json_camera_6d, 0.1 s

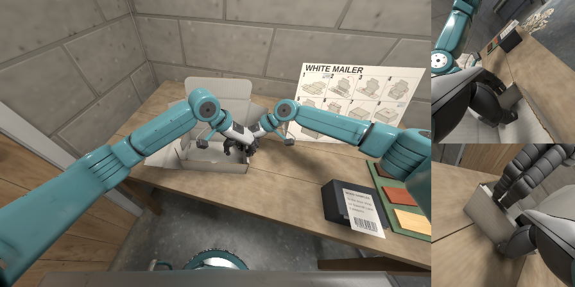R 119 21 625, 0 56 83, -100 1 -1, 2, tips 15 40 123, 16 58 124, 2 57 124. L 78 32 524, 2 58 81, -100 -2 4, 51, tips 15 -13 125, 21 -80 125, 4 -79 124. Base. Head 0 52. Camera 521, 0 -62 -78
{"right": {"position": [0.119, 0.021, 0.625], "rotation": [0.014, 0.831, -0.556, -1.000, 0.010, -0.011], "gripper": 0.002, "thumb": [0.015, 0.040, 0.123], "index": [0.016, 0.058, 0.124], "middle": [0.002, 0.057, 0.124]}, "left": {"position": [0.078, 0.032, 0.524], "rotation": [-0.037, 0.815, -0.578, -0.999, -0.021, 0.035], "gripper": 0.051, "thumb": [0.015, -0.013, 0.125], "index": [0.021, -0.080, 0.125], "middle": [0.004, -0.079, 0.124]}, "base": [0.000, 0.000, 0.000], "head": [0.000, 0.899]}

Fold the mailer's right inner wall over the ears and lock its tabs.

{"right": {"position": [0.118, 0.020, 0.626], "rotation": [0.012, 0.831, -0.557, -1.000, 0.008, -0.010], "gripper": 0.000, "thumb": [0.020, 0.072, 0.105], "index": [0.019, 0.039, 0.116], "middle": [0.005, 0.043, 0.116]}, "left": {"position": [0.074, 0.040, 0.535], "rotation": [-0.037, 0.811, -0.584, -0.999, -0.040, 0.008], "gripper": 0.054, "thumb": [0.015, -0.013, 0.125], "index": [0.022, -0.080, 0.125], "middle": [0.004, -0.083, 0.125]}, "base": [0.000, 0.000, 0.000], "head": [0.002, 0.898]}
